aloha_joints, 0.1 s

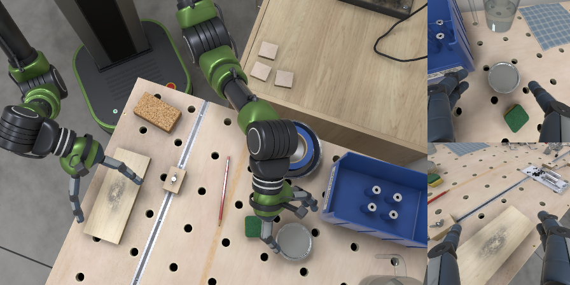R joints 0 24 123 43 -100 87, 655 -142 85, 78 5 -63, 13 -99 9, 126, tips 0 -75 146, 12 74 147, -12 74 147. L joints -1 55 67 23 -71 104, 885 202 92, 60 26 -76, 42 -91 1, 104, tips 0 61 146, 12 -60 147, -12 -60 147. Torso joints 455. Camera 842 38 930, -23 10 -97, 42 91 -1
[-0.021, 0.959, 1.175, 0.397, -1.247, 1.811, 0.82, 0.000, 0.061, 0.146, 0.012, -0.060, 0.147, -0.012, -0.060, 0.147, 0.005, 0.415, 2.142, 0.754, -1.739, 1.513, 1.00, 0.000, -0.075, 0.146, 0.012, 0.074, 0.147, -0.012, 0.074, 0.147, 0.455]

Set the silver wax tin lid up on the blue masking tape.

[-0.033, 1.006, 1.052, 0.399, -1.169, 1.762, 0.82, 0.000, 0.061, 0.146, 0.012, -0.060, 0.147, -0.012, -0.060, 0.147, 0.005, 0.415, 2.143, 0.755, -1.740, 1.513, 1.00, 0.000, -0.075, 0.146, 0.012, 0.074, 0.147, -0.012, 0.074, 0.147, 0.455]
